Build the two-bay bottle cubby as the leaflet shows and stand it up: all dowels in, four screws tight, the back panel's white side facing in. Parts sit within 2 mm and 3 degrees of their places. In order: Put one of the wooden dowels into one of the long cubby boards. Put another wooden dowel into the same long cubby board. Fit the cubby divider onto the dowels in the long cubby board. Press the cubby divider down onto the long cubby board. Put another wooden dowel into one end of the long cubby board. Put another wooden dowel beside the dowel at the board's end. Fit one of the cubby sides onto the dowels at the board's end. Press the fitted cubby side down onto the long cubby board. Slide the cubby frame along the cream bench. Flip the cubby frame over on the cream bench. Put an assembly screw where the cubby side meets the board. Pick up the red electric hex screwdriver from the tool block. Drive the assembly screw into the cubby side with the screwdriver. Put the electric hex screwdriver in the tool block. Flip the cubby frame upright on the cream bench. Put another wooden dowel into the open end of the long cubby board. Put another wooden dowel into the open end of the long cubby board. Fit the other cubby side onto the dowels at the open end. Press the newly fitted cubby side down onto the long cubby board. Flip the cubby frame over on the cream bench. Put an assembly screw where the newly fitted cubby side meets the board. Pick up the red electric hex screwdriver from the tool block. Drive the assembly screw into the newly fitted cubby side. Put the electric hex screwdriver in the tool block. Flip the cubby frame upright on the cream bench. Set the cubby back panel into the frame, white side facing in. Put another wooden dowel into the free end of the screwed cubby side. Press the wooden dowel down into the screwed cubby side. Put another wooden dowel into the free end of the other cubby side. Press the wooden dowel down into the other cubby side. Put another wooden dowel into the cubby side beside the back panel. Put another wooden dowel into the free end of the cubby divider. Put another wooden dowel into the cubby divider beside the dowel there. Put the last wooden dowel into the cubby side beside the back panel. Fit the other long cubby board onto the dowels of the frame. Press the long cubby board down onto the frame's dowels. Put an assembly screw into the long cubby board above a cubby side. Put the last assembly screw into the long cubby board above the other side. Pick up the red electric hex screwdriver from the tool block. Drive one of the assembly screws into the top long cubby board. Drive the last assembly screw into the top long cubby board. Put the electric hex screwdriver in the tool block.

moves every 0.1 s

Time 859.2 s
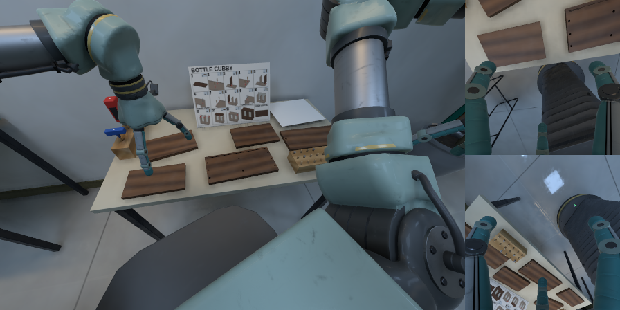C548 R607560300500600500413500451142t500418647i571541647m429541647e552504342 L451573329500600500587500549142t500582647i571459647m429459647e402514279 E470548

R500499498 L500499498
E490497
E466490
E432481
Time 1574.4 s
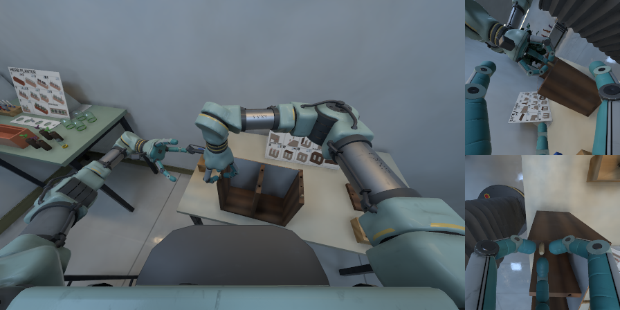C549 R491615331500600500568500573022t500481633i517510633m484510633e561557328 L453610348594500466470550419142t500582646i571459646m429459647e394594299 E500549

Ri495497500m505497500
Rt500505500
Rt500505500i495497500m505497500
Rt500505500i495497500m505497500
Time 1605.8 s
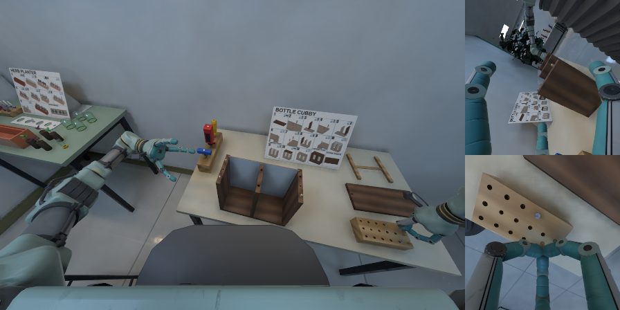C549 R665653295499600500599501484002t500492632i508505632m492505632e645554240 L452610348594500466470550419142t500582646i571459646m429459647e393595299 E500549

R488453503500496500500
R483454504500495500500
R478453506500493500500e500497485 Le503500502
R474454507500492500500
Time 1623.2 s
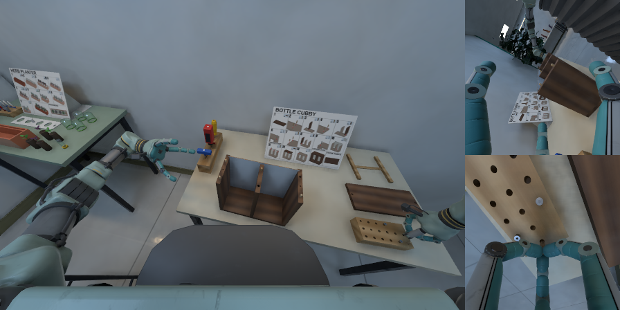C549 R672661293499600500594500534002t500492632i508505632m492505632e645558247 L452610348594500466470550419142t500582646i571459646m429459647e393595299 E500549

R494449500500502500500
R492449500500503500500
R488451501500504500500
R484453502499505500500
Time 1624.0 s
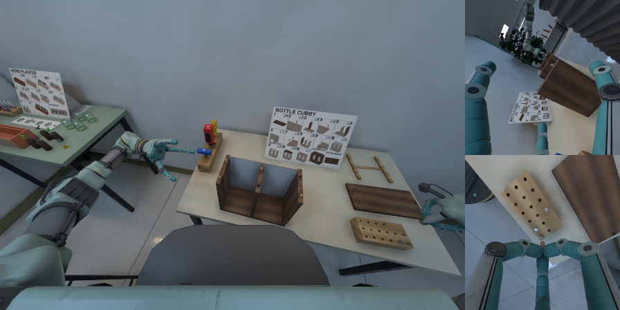C549 R662632296500600500597500522002t500492632i508505632m492505632e645550231 L452610348594500466470550419142t500582646i571459646m429459647e393595299 E500549

R463461506500511500500
R463465506500511500500
R460468506500512500500
R456469507500513500500
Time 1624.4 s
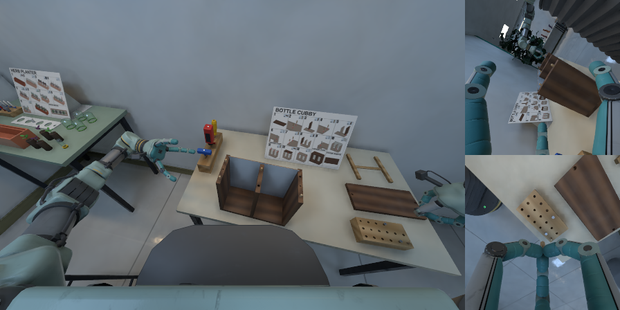C549 R650621298500600500599500510002t500492632i508505632m492505632e645548229 L453610348594500466470550419142t500582646i571459646m429459647e393595299 E500549

R453469507500515500500
R451470508500515500500
R452473508500515500500
R453477508500514501500
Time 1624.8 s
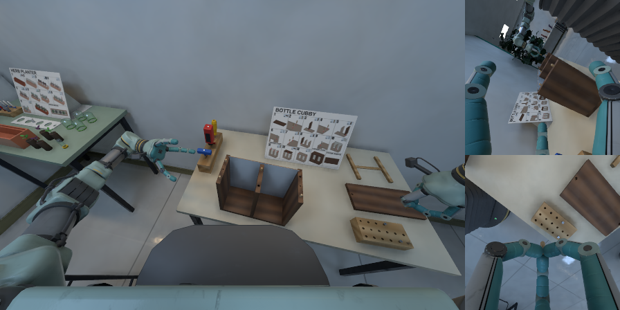C549 R636612301500600500600500494002t500492632i508505632m492505632e645548230 L453610348594500466470550419142t500582646i571459646m429459647e394595299 E500549

R451478508499515501500
R447478508499516501500
R447479508500516500500
R448481508500516500500
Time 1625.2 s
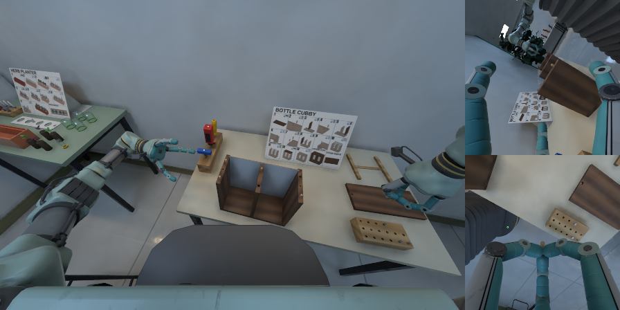C549 R620606304500600500597500477002t500492632i508505632m492505632e646549237 L453610348594500466470550419142t500582646i571459646m429459647e393595299 E500549

R449483508500516500500
R448485508500516500500
R445486509500516500500e494501546 Le502500501
R444487509500517500500
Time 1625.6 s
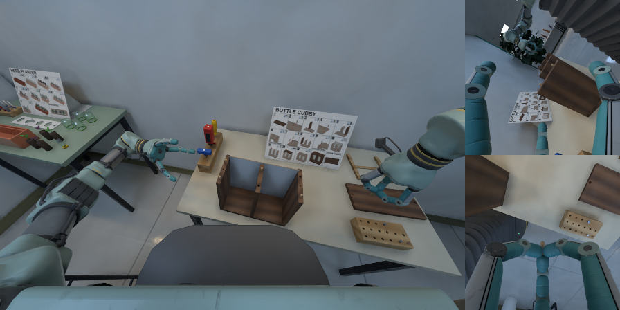C549 R604602307500600500592500460002t500492632i508505632m492505632e645550248 L453610348594500466470550419142t500582646i571459646m429459647e393595299 E500549

R446487509500516501500
R449489508500516500500t500520482i474484468
R447490508500516501500
R444491508500517500500
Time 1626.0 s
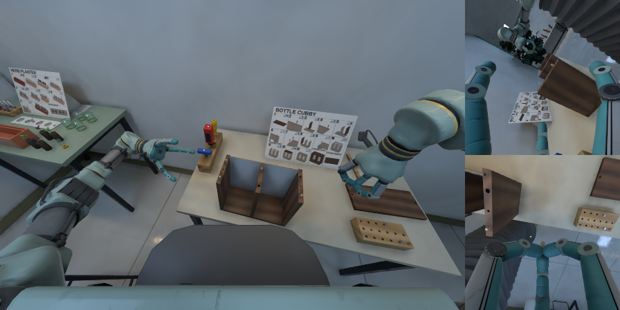C549 R587598310500600500583500445002t500492632i508505632m492505632e642550264 L453610348594500466470550419142t500582646i571459646m429459647e394595299 E500549

R444492508500517500500
R445494508500517500500
R448495508500516501500
R449497508500516501500
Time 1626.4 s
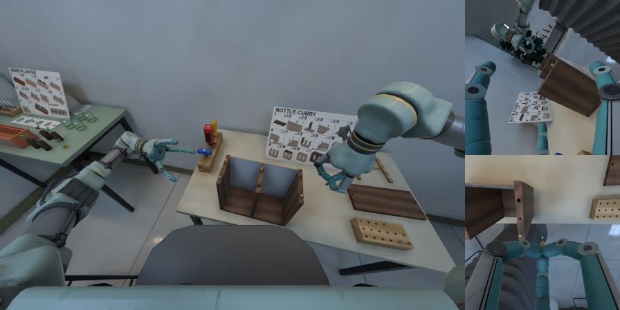C549 R570597313500600500572500431002t500492632i508505632m492505632e634550282 L453610348594500466470550419142t500582646i571459646m429459647e394595299 E500549

R448498508500516501500
R446499508500517500500
R446501508500517500500
R447502508500516500500
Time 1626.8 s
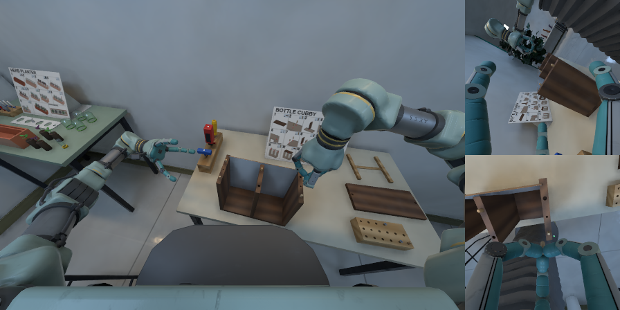C549 R554597317500600500559500419002t500492632i508505632m492505632e622553298 L453610348594500466470550419142t500582646i571459646m429459647e394595299 E500549

R451504508500515500500
R453506507500514501500
R455509507500514501500
R456512506500514501500
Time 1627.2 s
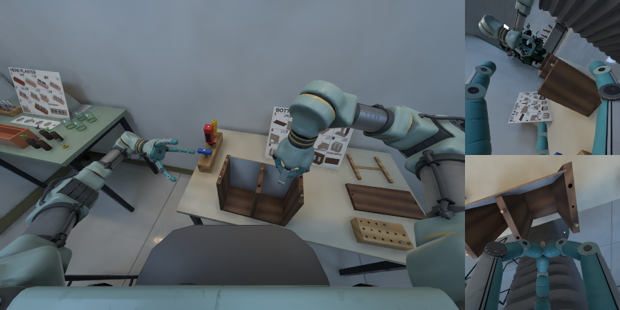C549 R539599319500600499545500411002t500492632i508505632m492505632e609556310 L453610348594500466470550419142t500582646i571459646m429459647e394595298 E500549

R458515506501514500500
R461520506501513500500
R468525504501511500500
R475527503500508500500
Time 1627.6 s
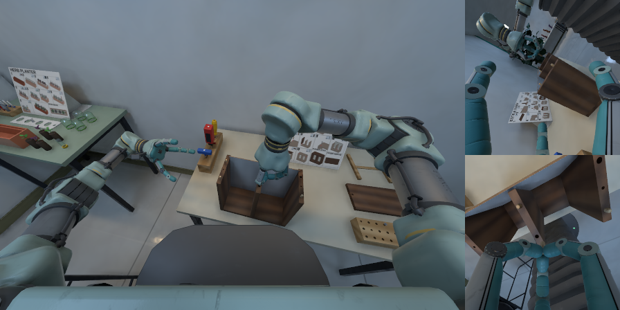C549 R527606322500600500532500405002t500492632i508505632m492505632e597561317 L453610348594500466470550419142t500582646i571459646m429459647e394595298 E500549

R486521501
R493512500
hold
hold
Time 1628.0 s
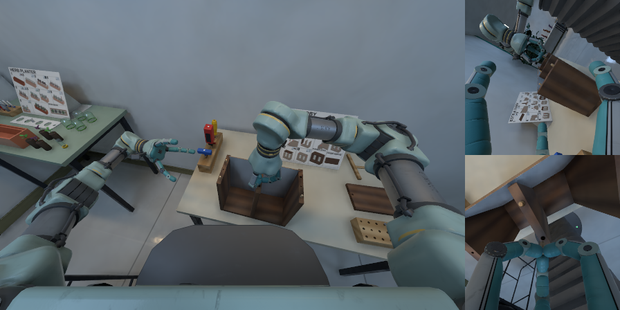C549 R524611322500600500530500405002t500492632i508505632m492505632e593565319 L453610348594500466470550419142t500582646i571459646m429459647e394595298 E500549

hold
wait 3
R503499499
hold
hold
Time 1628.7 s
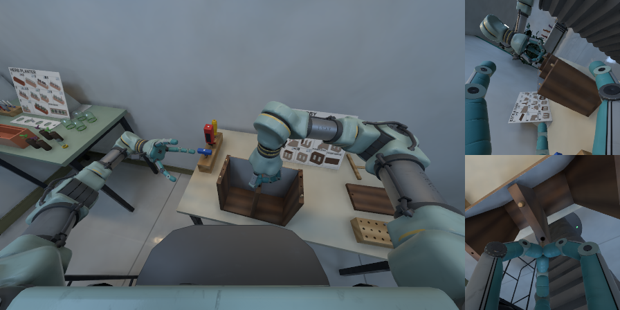C549 R525611322500600500530500405002t500492632i508505632m492505632e593565318 L453610348594500466470550419142t500582646i571459646m429459647e394595298 E500549

hold
hold
R501504499
R501508498501501500500
R501508498
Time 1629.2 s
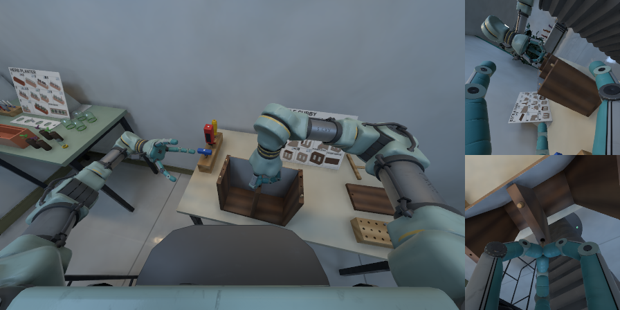C549 R525612322500600500530500404002t500492632i508505632m492505632e594566318 L453610348594500466470550419142t500582646i571459646m429459647e394595298 E500549

R501505498
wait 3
R500499499
R500500500
hold
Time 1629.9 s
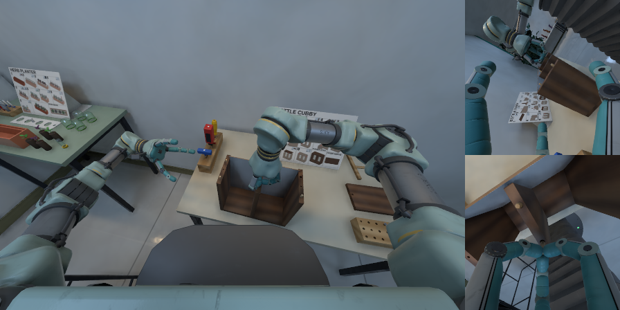C549 R525613322500600500529500404002t500492632i508505632m492505632e593567318 L453610348594500466470550419142t500582646i571459646m429459647e394595298 E500549

R500501499
R501501499
R501502499
R501502499
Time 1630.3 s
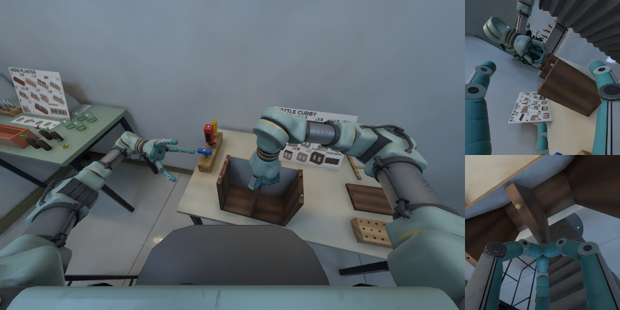C549 R525614322500600500529500404002t500492632i508505632m492505632e593568318 L453610348594500466470550419142t500582646i571459646m429459647e394595298 E500549

R501503499
R501508499
R501515499
R501521499
